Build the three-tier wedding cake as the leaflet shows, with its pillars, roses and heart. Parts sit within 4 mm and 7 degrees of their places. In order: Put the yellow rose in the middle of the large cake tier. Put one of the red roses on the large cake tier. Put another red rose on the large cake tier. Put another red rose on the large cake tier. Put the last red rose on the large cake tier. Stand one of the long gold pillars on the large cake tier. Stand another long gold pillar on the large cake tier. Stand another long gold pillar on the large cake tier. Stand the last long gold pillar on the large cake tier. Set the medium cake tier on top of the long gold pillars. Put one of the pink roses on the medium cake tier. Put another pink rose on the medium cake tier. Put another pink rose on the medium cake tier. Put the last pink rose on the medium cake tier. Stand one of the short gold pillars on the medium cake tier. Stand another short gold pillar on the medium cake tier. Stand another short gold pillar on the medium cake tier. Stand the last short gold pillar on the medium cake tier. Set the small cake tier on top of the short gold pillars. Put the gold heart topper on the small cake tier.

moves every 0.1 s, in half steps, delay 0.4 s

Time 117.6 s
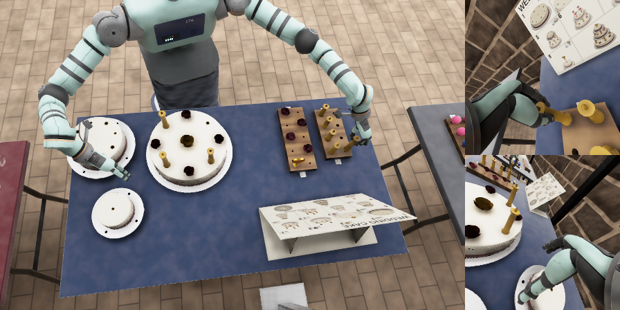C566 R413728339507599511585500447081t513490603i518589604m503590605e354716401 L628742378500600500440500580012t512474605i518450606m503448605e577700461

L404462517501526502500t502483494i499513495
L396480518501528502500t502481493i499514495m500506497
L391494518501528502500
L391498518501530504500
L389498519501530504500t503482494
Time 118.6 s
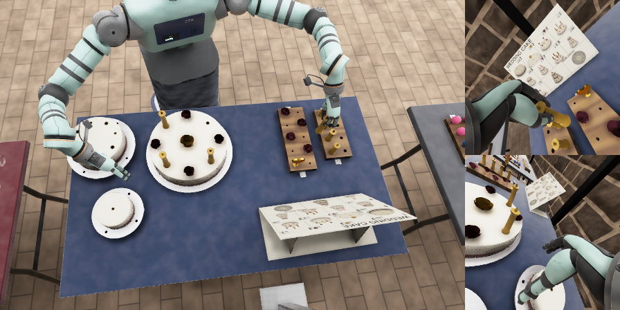C566 R413728339507599511585500447081t513490603i518589604m503590605e354716401 L584719384501600500476500597011t512473605i519451606m503448605e585695478

L391496518499530503500
L391496518501530502500
L389498517501530502500
L389498517501530502500
L389498519501530502500
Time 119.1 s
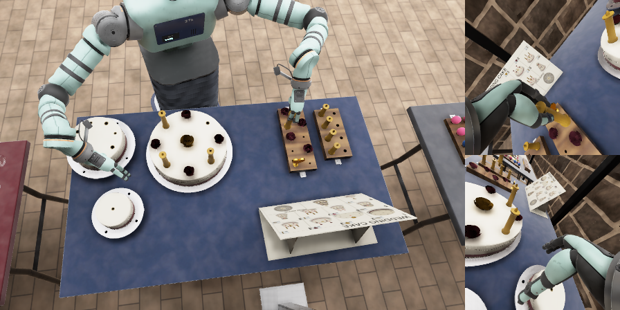C566 R412728339507599511585500447081t513490603i518589604m503590605e354716401 L554719388501600500503500600011t512473605i519451606m503448605e584695476

L389496519501530502500
L391496518501528502500e469516441
L393496517501528502500
L393496517501528502500
L391498518501530502500
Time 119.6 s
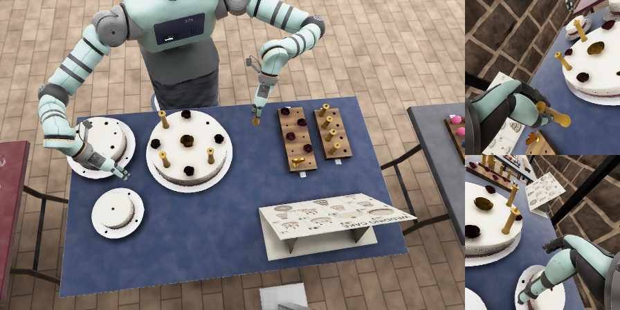C566 R412728339507599511585500447081t513490603i518589604m503590605e354716401 L524718393501600500530500595011t512473605i519451606m503448605e579696464

L398500518499528503500
L424512514499520503500
L455522511501512502500
L479514508501506502500
L495504504
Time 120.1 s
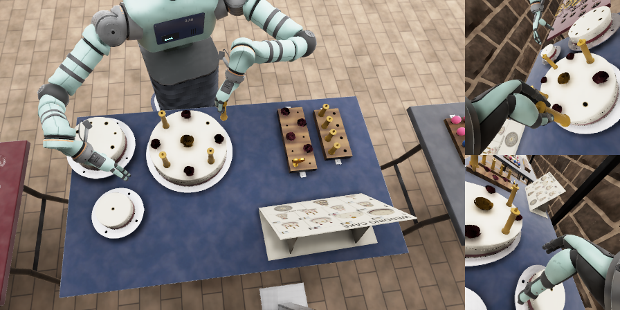C566 R412728339507599511585500447081t513490603i518589604m503590605e354716401 L494718397501600500555499583011t512473605i519451606m503448605e568698446

hold
hold
hold
hold
L503496501
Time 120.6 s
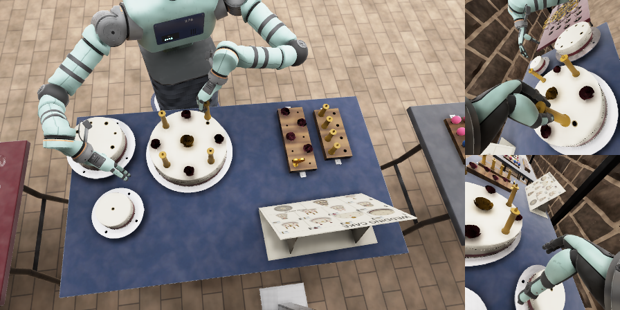C566 R412728339507599511585500447081t513490603i518589604m503590605e354716401 L485722398500600501562500579011t512473605i519451606m503448605e564701443

L504496500
L505498502
hold
hold
hold
L496514506e496524500
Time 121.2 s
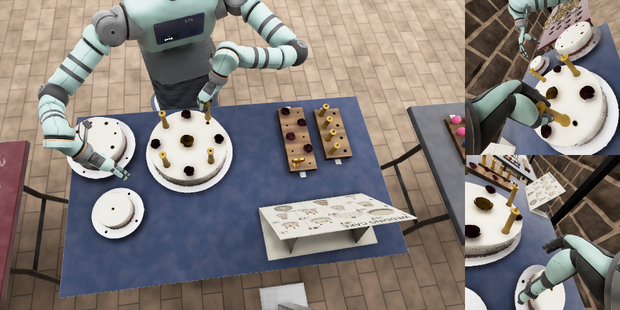C566 R412728339507599511585500447081t513490603i518589604m503590605e354716401 L485722398500600501562500579011t512473605i519451606m503448605e564701444

L493530509
L496526506
L500516504
L500516504
L500522504
L501524502
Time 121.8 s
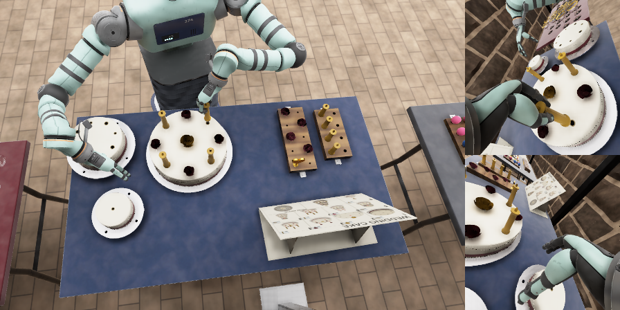C566 R412728339507599511585500447081t513490603i518589604m503590605e354716401 L484727399500600501562500579011t512473605i519451606m503448605e564706444

L501520502t504482494m501506498
L501510502
L501502504
hold
hold
